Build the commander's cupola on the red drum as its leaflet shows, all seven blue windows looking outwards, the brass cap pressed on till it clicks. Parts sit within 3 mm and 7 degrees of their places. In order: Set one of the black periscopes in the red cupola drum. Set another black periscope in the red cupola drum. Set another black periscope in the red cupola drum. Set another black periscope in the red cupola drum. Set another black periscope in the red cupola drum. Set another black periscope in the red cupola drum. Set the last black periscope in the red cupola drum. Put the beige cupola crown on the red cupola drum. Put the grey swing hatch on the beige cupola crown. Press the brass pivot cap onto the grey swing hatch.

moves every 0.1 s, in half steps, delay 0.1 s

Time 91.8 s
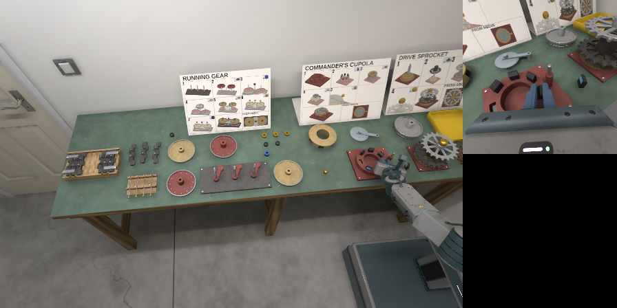C558 R667769410530554579593500465011e647685293

hold
hold
R500500500500500500510
R500500500500500500509
hold
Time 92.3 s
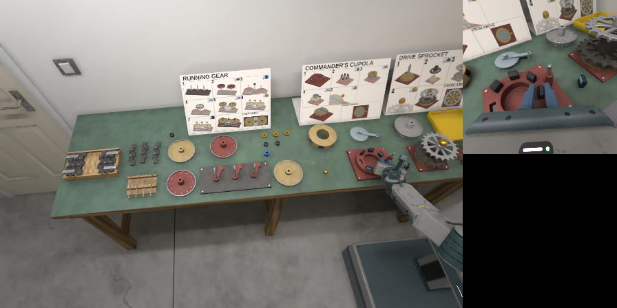C558 R667769410530555578594500465021e647685293

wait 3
R500480500
R507462496
R532466475496508501500
R555480456491518503500
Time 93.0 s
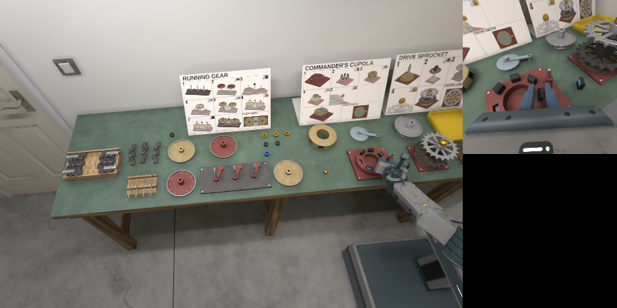C558 R667766410530555578594500465020e650681292

R569498445490522504500
R572512445490522504500
R557516453493520504500
R542514468494514503500
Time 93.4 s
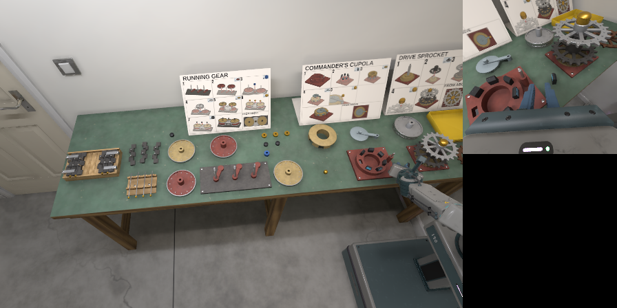C558 R681763399539561570587500452020e659669292

R522510485496508501500
R506504494
hold
hold
